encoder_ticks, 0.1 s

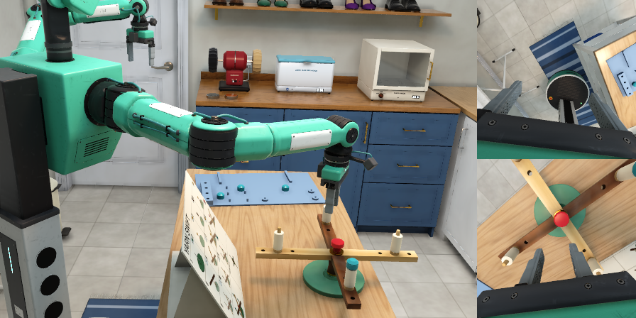R joints 82 107 -87 89 -87 86 -120, 309 -759 218, 0 0 -100, -98 -21 0, 42. L joints 121 43 -102 95 -67 98 -129, 568 251 431, 0 0 -100, 0 -100 0, 110. Torso joints 727. Base. Camera -814 -1265 818, 75 55 -37, 60 -80 4
2976,3264,1061,3065,1053,3025,685,42,3422,2542,882,3133,1281,3159,580,110,727,0,0,2048

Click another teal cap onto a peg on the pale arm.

2994,3220,1036,3102,1043,3013,765,42,3421,2542,882,3134,1280,3158,581,110,728,0,0,2048
